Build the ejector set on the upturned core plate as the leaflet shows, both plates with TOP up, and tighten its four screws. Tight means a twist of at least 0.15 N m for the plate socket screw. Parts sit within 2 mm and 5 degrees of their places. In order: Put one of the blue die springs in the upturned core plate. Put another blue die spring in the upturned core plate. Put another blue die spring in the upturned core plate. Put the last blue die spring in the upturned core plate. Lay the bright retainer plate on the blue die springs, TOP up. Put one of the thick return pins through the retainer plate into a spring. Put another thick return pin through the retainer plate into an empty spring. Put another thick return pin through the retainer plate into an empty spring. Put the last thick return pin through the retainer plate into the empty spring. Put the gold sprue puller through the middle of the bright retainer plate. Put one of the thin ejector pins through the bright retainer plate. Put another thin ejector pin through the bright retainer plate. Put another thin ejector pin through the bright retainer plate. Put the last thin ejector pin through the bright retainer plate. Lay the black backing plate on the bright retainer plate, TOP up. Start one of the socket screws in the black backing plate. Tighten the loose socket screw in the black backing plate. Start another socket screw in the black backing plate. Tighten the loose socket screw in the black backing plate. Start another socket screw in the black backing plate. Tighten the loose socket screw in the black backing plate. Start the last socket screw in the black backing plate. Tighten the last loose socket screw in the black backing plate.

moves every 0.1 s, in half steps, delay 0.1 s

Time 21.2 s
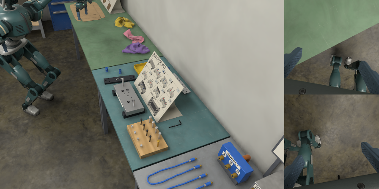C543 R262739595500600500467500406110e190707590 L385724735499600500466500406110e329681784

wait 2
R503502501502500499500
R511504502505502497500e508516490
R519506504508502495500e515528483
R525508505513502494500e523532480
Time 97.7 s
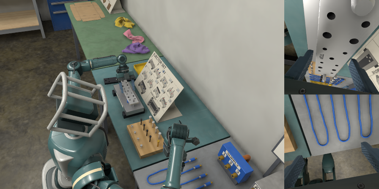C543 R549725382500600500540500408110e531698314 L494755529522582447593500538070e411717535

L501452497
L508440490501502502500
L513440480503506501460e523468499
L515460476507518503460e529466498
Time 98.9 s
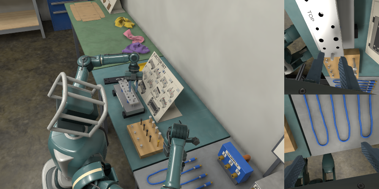C543 R549725382500600500540500408110e531698314 L503743515497590457600500494029e430705534

L525512465512532497500
L525510465512532497500
L526510466512532497500
L528512465511532495500e540482484
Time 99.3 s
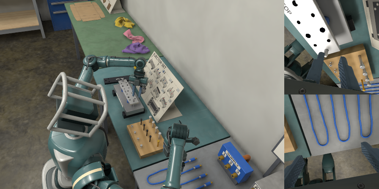C543 R549725382500600500540500408110e531698314 L509746506489595470594501467029e442701531

L528512465510534493500
L526510466510532493500
L528510465512532492500
L528512465511532491500
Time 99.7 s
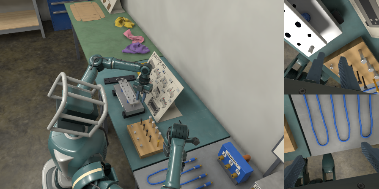C543 R549725382500600500540500408110e531698314 L515749499487597481583500445029e451698527

L528512465509532492500
L528512465509534492500
L529510464508534490500
L529510464508532490500e530490480
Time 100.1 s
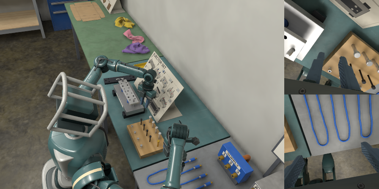C543 R549725382500600500540500408110e531698314 L521751492489599490569500428029e457698525

L529510464507532488500
L529510464507532488500
L528514465505530490500
L521518474505522492500
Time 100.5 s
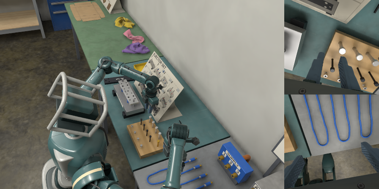C543 R549725382500600500540500408110e531698314 L528754483496600498546500411029e465697520

L514520484503514493500
L505514492
hold
hold
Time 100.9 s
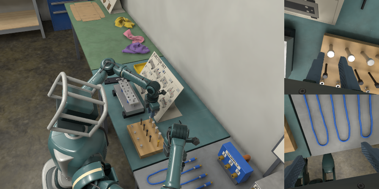C543 R549725382500600500540500408110e531698314 L530757480500600500538500407029e467698519

hold
hold
L501502502
L500502504
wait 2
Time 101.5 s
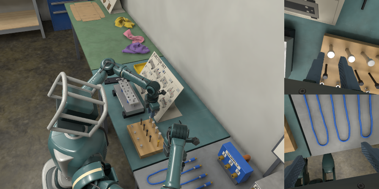C543 R549725382500600500540500408110e531698314 L530757481500600500538500408029e466698519

hold
L500512500
L500524500
L500528500
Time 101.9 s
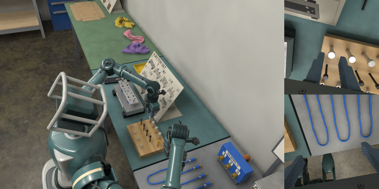C543 R549725382500600500540500408110e531698314 L530758481500600500538500408029e466698519

L500522500500502500500
L500512500
hold
hold
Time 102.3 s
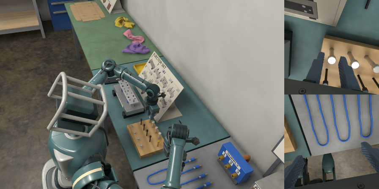C543 R549725382500600500540500408110e531698314 L530763481500600500538500407029e467700520

L500500500500500500471
hold
hold
hold
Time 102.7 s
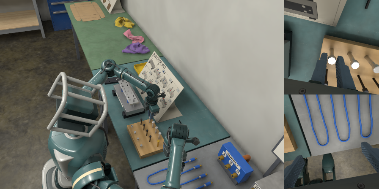C543 R549725382500600500540500408110e531698314 L530763481500600500538500407016e467700520

hold
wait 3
L500474500e497484495
L500448500e495472492
L499428498
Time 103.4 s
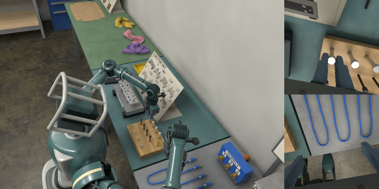C543 R549725382500600500540500408110e531698314 L530761481500600500538500407014e467699520

L500420500
L499416503
L496418505
L482428524e477472501
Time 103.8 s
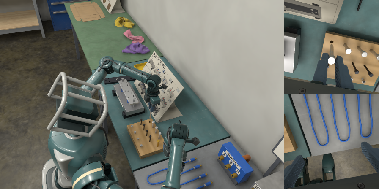C543 R549725382500600500540500408110e531698314 L530744481500600500538500407014e465693518

L467444548e458482516
L452468569e442500533
L442488580e433512541
L439496582e429518541
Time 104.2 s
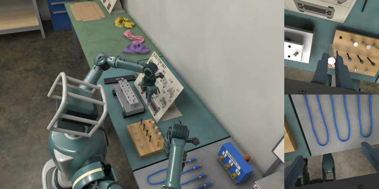C543 R549725382500600500540500408110e531698314 L522732492500600500538500407014e452690523

L439498582e430522536
L441496581e433524529
L444496579e437524524
L456502564e452520517
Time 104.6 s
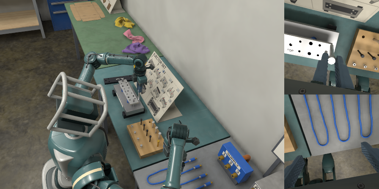C543 R549725382500600500540500408110e531698314 L510731508500600500537500407014e441694529

L471506543
L485504521
hold
hold
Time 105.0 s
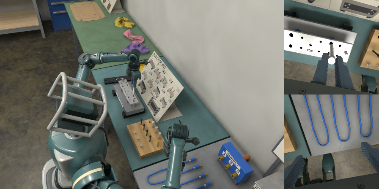C543 R549725382500600500540500408110e531698314 L503732518500600500538500407014e433698532

hold
hold
L500510500
L502520499501500502500
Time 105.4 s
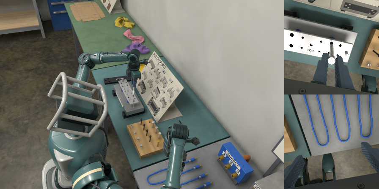C543 R549725382500600500540500408110e531698314 L503732518500600500538500407014e433698532

L503520501
L501512502
L500510500
L500510500
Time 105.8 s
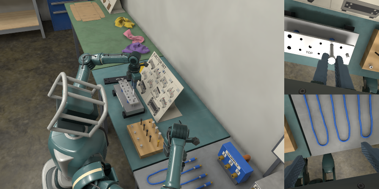C543 R549725382500600500540500408110e531698314 L503736518499600500538501407014e433699532

L500506500
hold
hold
L500520500
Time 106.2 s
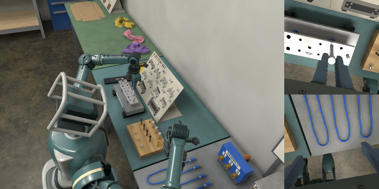C543 R549725382500600500540500408110e531698314 L503737518499600500538501407014e433700532

L500540500
L500550500
L500548500
L500548500
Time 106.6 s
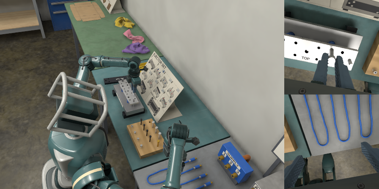C543 R549725382500600500540500408110e531698314 L503745518499600500538501407014e432703533

L500544500
L500534500e497506502
L500522500e496500500
L500508500
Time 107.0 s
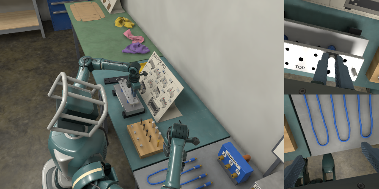C543 R549725382500600500540500408110e531698314 L503754518499600500538501407014e431706534

L500502500
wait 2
L499502498500500500510
L499502498500500500507
hold
